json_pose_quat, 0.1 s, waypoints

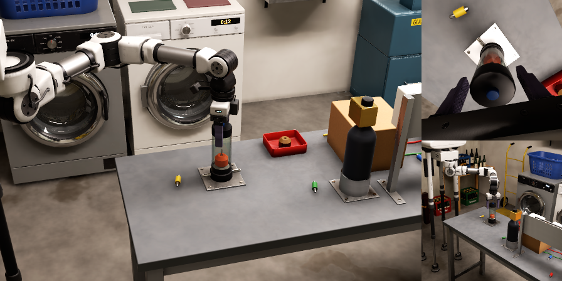R 786 32 151, 0 0 -100, 45 90 0, 80. Base. Camera 389 -1380 1029, 21 83 -52, 97 -25 0
{"arm": {"position": [0.786, 0.032, 0.151], "rotation": [0.001, 0.229, 0.973, -0.001], "gripper": 0.080}, "base": [0.000, 0.000, 0.000]}

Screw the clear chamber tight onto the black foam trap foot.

{"arm": {"position": [0.776, 0.034, 0.211], "rotation": [0.032, 0.189, 0.981, 0.006]}, "base": [0.000, 0.000, 0.001]}
